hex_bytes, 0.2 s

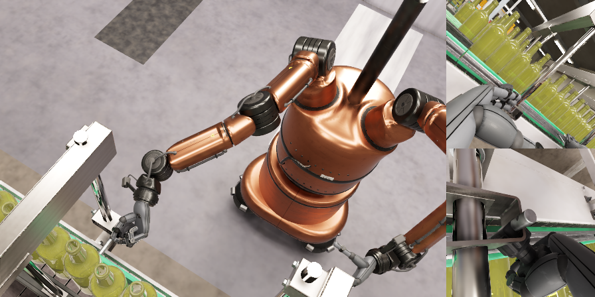R -149 1117 341, -71 -17 -68, 47 60 -65, 0, tips 14 28 100, 16 37 98, 5 39 58, -9 37 47. L 388 1090 294, -94 -15 30, 30 -1 95, 81, tips 13 10 103, 18 -89 104, 3 -89 105, -11 -90 102. Camera 2102, 9 87 48, 99 -10 0

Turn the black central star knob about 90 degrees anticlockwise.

7F98117FA7728107EBFFF800800800800800800800800800800800800800800801800800800000800800800800800800800800800800800800
